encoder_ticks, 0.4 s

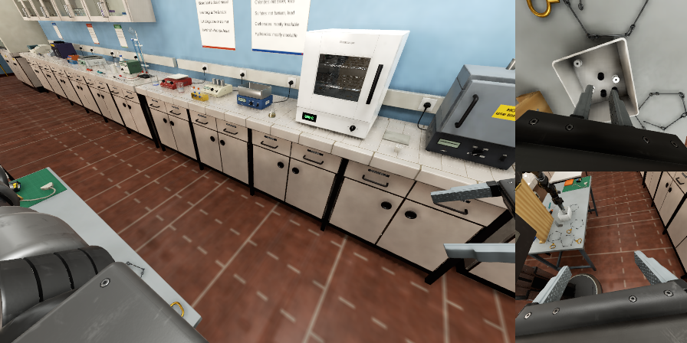R joints 89 44 -58 114 -65 30 -99, 466 -104 528, -8 80 -59, 99 10 1, 110. L joints -42 90 -76 58 32 28 -13, -20 824 102, 0 0 -100, 87 -49 0, 28. Torso joints 832. Base. Camera 123 47 791, 67 42 -61, 54 -84 0
3058,2554,1391,3340,1306,2393,919,110,1569,3069,1188,2704,2406,2366,1900,28,832,0,0,2048

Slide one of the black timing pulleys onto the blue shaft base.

3057,2554,1391,3341,1306,2393,919,110,1668,2968,1230,2588,2258,2425,1802,28,832,0,0,2048
